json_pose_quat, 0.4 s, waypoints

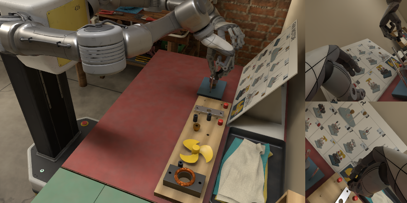R 685 40 168, 2 -8 -100, 96 26 0, 5, tips 17 40 135, 26 61 135, 6 61 136, -11 47 60. L 690 326 119, 45 -58 -69, -54 43 -72, 39, tips 14 -23 134, 25 -79 136, 7 -79 135, -11 -80 132. Base. Camera 785 -778 677, -30 72 -63, 92 39 1
{"right": {"position": [0.685, 0.040, 0.168], "rotation": [0.034, 0.606, 0.794, -0.026], "gripper": 0.005, "thumb": [0.017, 0.040, 0.135], "index": [0.026, 0.061, 0.135], "middle": [0.006, 0.061, 0.136], "ring": [-0.011, 0.047, 0.060]}, "left": {"position": [0.690, 0.326, 0.119], "rotation": [0.097, -0.368, 0.841, -0.384], "gripper": 0.039, "thumb": [0.014, -0.023, 0.134], "index": [0.025, -0.079, 0.136], "middle": [0.007, -0.079, 0.135], "ring": [-0.011, -0.080, 0.132]}, "base": [0.000, 0.000, 0.000]}

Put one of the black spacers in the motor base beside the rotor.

{"right": {"position": [0.660, 0.198, 0.175], "rotation": [0.038, 0.512, 0.858, -0.024], "gripper": 0.000, "thumb": [0.016, 0.049, 0.132], "index": [0.025, 0.058, 0.134], "middle": [0.006, 0.056, 0.134]}}
